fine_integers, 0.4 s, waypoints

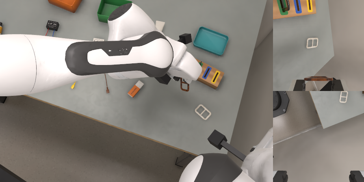R 488 -290 321, 11 8 -99, 98 -16 10, 80. L 669 -71 145, 2 -70 -71, -6 -71 70, 34. Camera 333 -116 991, 26 15 -95, 51 -86 0
48759,-28993,32094,23737,20295,2198,8000,66926,-7087,14466,23651,-555,512,3379

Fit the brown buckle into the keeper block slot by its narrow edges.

48767,-28992,32092,23745,20304,2198,8000,71647,-9021,14812,22511,-7939,3762,0
